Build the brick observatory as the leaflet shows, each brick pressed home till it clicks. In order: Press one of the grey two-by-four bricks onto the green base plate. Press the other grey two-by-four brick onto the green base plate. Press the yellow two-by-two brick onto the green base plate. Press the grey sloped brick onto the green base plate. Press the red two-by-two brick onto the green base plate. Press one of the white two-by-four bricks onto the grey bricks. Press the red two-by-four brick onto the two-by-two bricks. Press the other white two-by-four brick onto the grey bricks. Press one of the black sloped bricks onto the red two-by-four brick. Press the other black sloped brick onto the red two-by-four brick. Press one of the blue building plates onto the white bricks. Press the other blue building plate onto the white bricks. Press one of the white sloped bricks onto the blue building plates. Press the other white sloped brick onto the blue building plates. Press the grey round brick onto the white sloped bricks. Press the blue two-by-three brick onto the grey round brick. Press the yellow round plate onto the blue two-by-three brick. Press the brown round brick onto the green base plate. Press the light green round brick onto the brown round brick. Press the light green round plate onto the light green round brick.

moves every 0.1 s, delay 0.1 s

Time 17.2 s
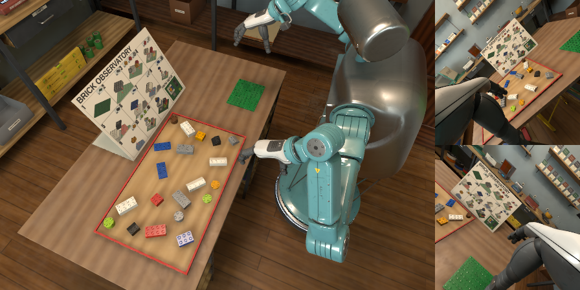C557 R530653454500600500407500538096t515488623i521606624m504606625e577633508 L532669343500600500593500462096t515512623i521394624m504394625e570679294

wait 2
L499500501
L497501502501500500500
L494501503502499499500e495502502
L492502504503499498500e493504503
L490503505504499498500e494504503
L489503507504499499500e494504503
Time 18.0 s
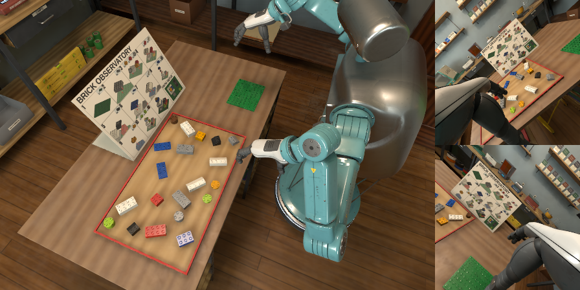C557 R530653454500600500407500538096t515488623i521606624m504606625e577633508 L529669344502600503593499463096t515512623i521394624m504394625e568680295

L487504508505498499500e492504505
L484504510505498498500e489505506
L483505512505498497500e489503506
L481506514505498497500e487504507
L480507515505498498500e487505508
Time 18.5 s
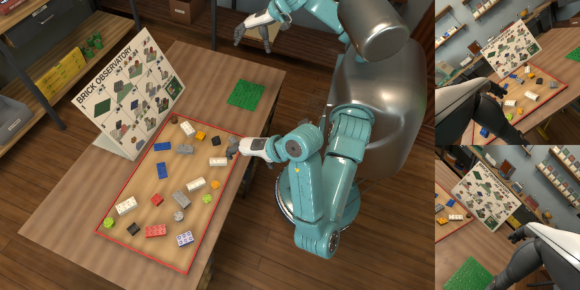C557 R530653454500600500407500538096t515488623i521606624m504606625e577633508 L522672350506599512594498466096t515512623i521394624m504394625e562681298

L479508516505498498500e486505509
L478508518505497497500e485503509
L477508519504497497500e484502510
L477508521503497498500e483501511
L477509522502497498500e483500511
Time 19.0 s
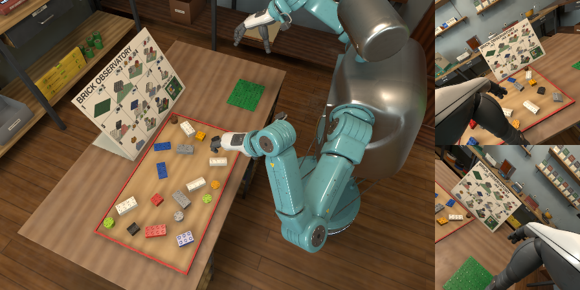C557 R530653454500600500407500538096t515488623i521606624m504606625e577633508 L511676360511597520595495470096t515512623i521394624m504394625e554682303

L477511522501497498500e483499511
L477511522500497499500e483498512
L478511522500497500500e483497513
L478511522499497500500e484495511
L479511521498497500500e485493510
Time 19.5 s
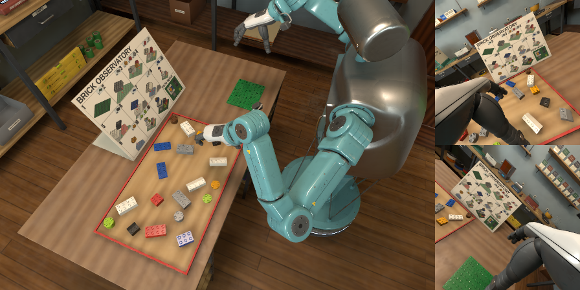C557 R530653454500600500407500538096t515488623i521606624m504606625e577633508 L499681371513597521597492475096t515512623i521394624m504394625e545680309

L480511519497497501500e486491510
L481511517496497502500e488491509
L482511515496496502500e489490508
L483510513496496502500e490489508
L483509510495497503500e491489507
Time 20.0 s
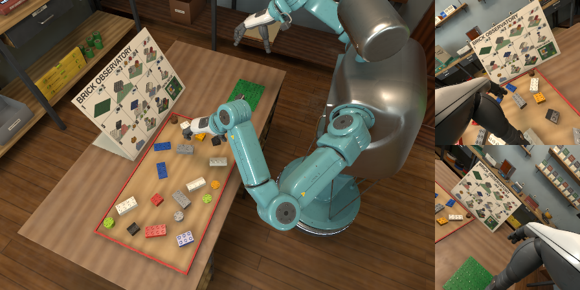C557 R530653454500600500407500538096t515488623i521606624m504606625e577633508 L489687380511598515598492482096t515512623i521394624m504394625e538675315

L484508508495497504500e492489506
L486508506495497503500e493490505
L487507504495497503500e494490504
L488506503496497503500e495491504
L490505501496498503500e497492502
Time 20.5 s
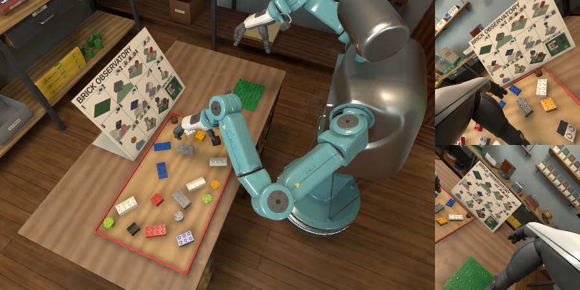C557 R530653454500600500407500538096t515488623i521606624m504606625e577633508 L481691383505600506599496488096t515512623i521394624m504394625e534670318

L491504501497498503500e497493503
L493503500497498503500e498494502
L494502500498499502500e498496502
L496501500499499501500e499497501
hold
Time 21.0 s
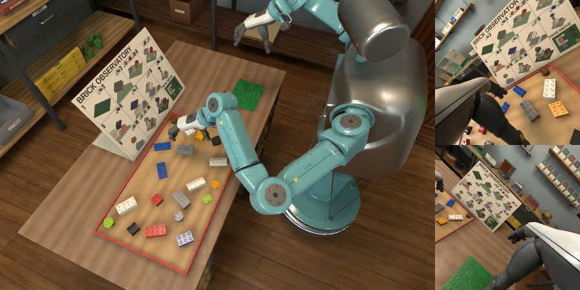C557 R530653454500600500407500538096t515488623i521606624m504606625e577633508 L476693384501600501600499491096t515512623i521394624m504394625e533667319

hold
hold
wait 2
Li499500500m500510500
Li497500500m500534493
Li495500500m501555471
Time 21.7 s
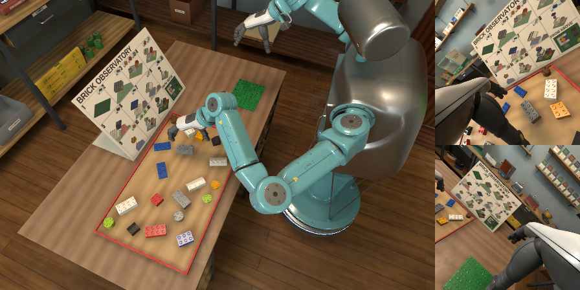C557 R530653454500600500407500538096t515488623i521606624m504606625e577633508 L476693384500600501600500492096t515512623i521394624m504400625e533667319

Li495500500m502549457
Lm502528461
hold
hold
Lm500500495
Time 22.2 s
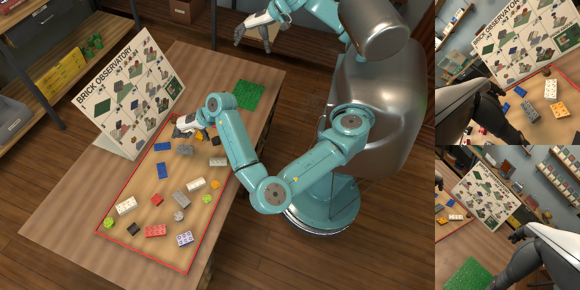C557 R530653454500600500407500538096t515488623i521606624m504606625e577633508 L476693384500600501600500492072t515512623i515395624m506457579e533667319

hold
Lm500500497
hold
hold
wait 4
R504501506e506497509 L498501501499500500500t500495502i500510502
